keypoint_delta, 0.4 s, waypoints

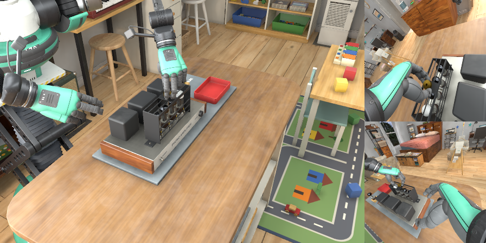R -253 477 705, 23 70 67, 94 0 -33, 69, tips 15 5 124, 24 89 126, 6 89 125, -10 40 66, -22 39 59. L -46 550 878, 0 100 1, -31 -1 95, 19, tips 14 -28 124, 24 -62 125, 6 -62 125, -10 -40 63, -21 -39 57. Base. Camera 738, 0 60 80, 100 0 0

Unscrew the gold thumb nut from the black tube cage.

R500500500t500500500i500500500m500500500r500500501l500500500 L501499501489501471509500527t502489498i499505498m500506497r500500496l500500497 B500500500
